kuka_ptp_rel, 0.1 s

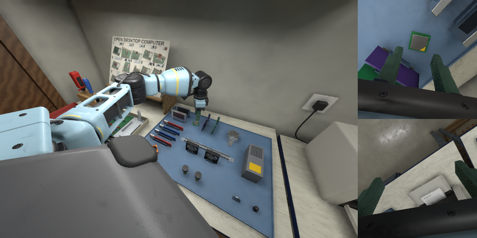R joints 28 117 38 114 -49 108 -140, 331 -374 400, 0 0 -100, 0 100 0, 110. L joints 113 48 -88 70 87 -86 -21, 607 391 73, -1 0 -100, 68 74 -1, 44. Torso joints 380. Base. Head 49 41. Camera 180 64 510, 49 56 -66, 75 -66 0

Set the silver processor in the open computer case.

R: PTP_REL {A1 -0.07, A2 0.06, A3 0.01, A4 -0.04, A5 0.00, A6 -0.05, A7 -0.02}
L: PTP_REL {A1 -0.01, A2 -0.09, A3 0.00, A4 -0.22, A5 0.01, A6 0.00, A7 -0.13}
